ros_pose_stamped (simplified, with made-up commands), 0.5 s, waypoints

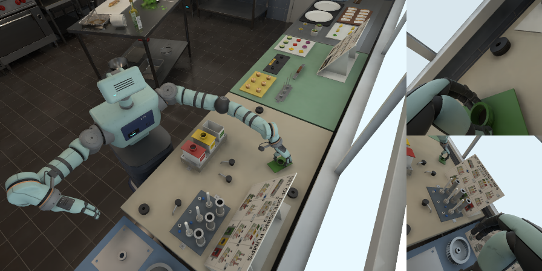R 481 -379 302, 0 0 -100, 82 58 0, 64, tips 13 1 105, 20 77 105, 5 77 105. L 743 427 27, 0 0 -100, -96 -27 0, 34, tips 13 -15 105, 20 -62 106, 5 -62 105. Base. Camera 983 -240 1019, -51 39 -77, 67 74 -7
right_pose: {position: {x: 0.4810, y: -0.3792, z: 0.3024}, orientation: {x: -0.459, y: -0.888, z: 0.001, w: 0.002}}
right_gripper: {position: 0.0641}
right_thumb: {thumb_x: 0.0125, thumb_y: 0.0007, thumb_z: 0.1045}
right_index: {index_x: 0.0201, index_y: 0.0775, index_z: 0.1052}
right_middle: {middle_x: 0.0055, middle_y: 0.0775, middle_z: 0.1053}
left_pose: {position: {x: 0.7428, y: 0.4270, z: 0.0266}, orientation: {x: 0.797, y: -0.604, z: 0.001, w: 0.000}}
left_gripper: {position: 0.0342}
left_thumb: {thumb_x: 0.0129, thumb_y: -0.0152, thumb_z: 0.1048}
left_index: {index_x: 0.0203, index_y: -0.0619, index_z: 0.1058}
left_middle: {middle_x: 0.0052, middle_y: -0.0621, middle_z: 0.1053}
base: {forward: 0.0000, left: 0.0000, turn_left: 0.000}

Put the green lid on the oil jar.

right_pose: {position: {x: 0.4813, y: -0.3791, z: 0.3023}, orientation: {x: -0.460, y: -0.888, z: 0.001, w: 0.001}}
right_gripper: {position: 0.0647}
right_thumb: {thumb_x: 0.0126, thumb_y: -0.0001, thumb_z: 0.1045}
right_index: {index_x: 0.0201, index_y: 0.0777, index_z: 0.1051}
right_middle: {middle_x: 0.0055, middle_y: 0.0777, middle_z: 0.1053}
left_pose: {position: {x: 0.7419, y: 0.4261, z: 0.0445}, orientation: {x: 0.793, y: -0.609, z: 0.000, w: 0.001}}
left_gripper: {position: 0.0167}
left_thumb: {thumb_x: 0.0148, thumb_y: -0.0373, thumb_z: 0.0992}
left_index: {index_x: 0.0193, index_y: -0.0498, index_z: 0.1032}
left_middle: {middle_x: 0.0053, middle_y: -0.0521, middle_z: 0.1018}
